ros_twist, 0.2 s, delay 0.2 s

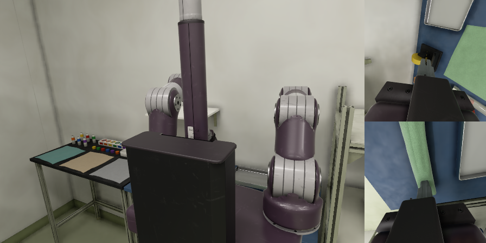R 466 -135 868, 1 0 -100, 100 -1 1, 0. L 570 249 987, 62 0 -78, -78 0 -62, 1. Base. Camera -503 -240 1480, 82 51 -27, 51 -86 -6

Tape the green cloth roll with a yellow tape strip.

right_twist: {linear: {x: 0.000, y: 0.000, z: 0.000}, angular: {x: 0.00, y: 0.00, z: 0.00}}
right_gripper: {position: 0.000}
left_twist: {linear: {x: -0.071, y: -0.193, z: -0.028}, angular: {x: 0.00, y: -0.01, z: 0.00}}
left_gripper: {position: 0.000}
cmd_vel: {linear: {x: 0.000, y: 0.000}, angular: {z: 0.00}}
